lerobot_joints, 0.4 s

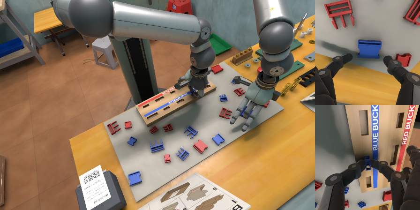R joints 108 -1 -116 89 -60 30 1, 456 67 54, -20 6 -98, -98 -2 20, 3, tips 0 -11 144, 23 78 145, 0 10 146, -23 79 145. L joints 105 20 -122 68 -70 22 66, 651 197 55, 0 1 -100, -29 96 1, 59, tips 0 40 145, 23 -101 130, 0 -36 147, -23 -100 131. Torso joints 656. Base. Camera 841 -244 646, -56 20 -80, 48 87 -12
{"right_j1.pos": 108.2, "right_j2.pos": -0.6, "right_j3.pos": -116.3, "right_j4.pos": 89.4, "right_j5.pos": -59.7, "right_j6.pos": 29.7, "right_j7.pos": 1.0, "right_grip.pos": 2, "right_thumb_x.pos": 0.0, "right_thumb_y.pos": -10.5, "right_thumb_z.pos": 143.7, "right_index_x.pos": 23.0, "right_index_y.pos": 77.7, "right_index_z.pos": 144.7, "right_middle_x.pos": 0.0, "right_middle_y.pos": 10.1, "right_middle_z.pos": 146.3, "right_ring_x.pos": -23.0, "right_ring_y.pos": 79.0, "right_ring_z.pos": 145.0, "left_j1.pos": 104.6, "left_j2.pos": 19.5, "left_j3.pos": -121.9, "left_j4.pos": 68.1, "left_j5.pos": -70.1, "left_j6.pos": 21.7, "left_j7.pos": 65.7, "left_grip.pos": 47, "left_thumb_x.pos": 0.0, "left_thumb_y.pos": 40.2, "left_thumb_z.pos": 145.0, "left_index_x.pos": 23.0, "left_index_y.pos": -101.2, "left_index_z.pos": 130.0, "left_middle_x.pos": 0.0, "left_middle_y.pos": -36.3, "left_middle_z.pos": 146.5, "left_ring_x.pos": -23.0, "left_ring_y.pos": -100.4, "left_ring_z.pos": 131.2, "t1.pos": 656.3, "forward.pos": 0.0, "left.pos": 0.0, "turn_left.pos": 0.0}

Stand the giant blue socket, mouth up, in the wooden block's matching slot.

{"right_j1.pos": 108.7, "right_j2.pos": -2.7, "right_j3.pos": -116.6, "right_j4.pos": 90.5, "right_j5.pos": -60.7, "right_j6.pos": 26.3, "right_j7.pos": 3.4, "right_grip.pos": 0, "right_thumb_x.pos": 0.0, "right_thumb_y.pos": -11.5, "right_thumb_z.pos": 143.6, "right_index_x.pos": 23.0, "right_index_y.pos": 77.7, "right_index_z.pos": 144.7, "right_middle_x.pos": 0.0, "right_middle_y.pos": 10.4, "right_middle_z.pos": 147.5, "right_ring_x.pos": -23.0, "right_ring_y.pos": 78.6, "right_ring_z.pos": 145.2, "left_j1.pos": 102.0, "left_j2.pos": 20.4, "left_j3.pos": -121.7, "left_j4.pos": 68.2, "left_j5.pos": -68.2, "left_j6.pos": 19.9, "left_j7.pos": 66.2, "left_grip.pos": 48, "left_thumb_x.pos": 0.0, "left_thumb_y.pos": 39.7, "left_thumb_z.pos": 145.2, "left_index_x.pos": 23.0, "left_index_y.pos": -102.3, "left_index_z.pos": 128.4, "left_middle_x.pos": 0.0, "left_middle_y.pos": -38.6, "left_middle_z.pos": 146.7, "left_ring_x.pos": -23.0, "left_ring_y.pos": -102.9, "left_ring_z.pos": 128.5, "t1.pos": 656.2, "forward.pos": 0.0, "left.pos": 0.0, "turn_left.pos": 0.0}
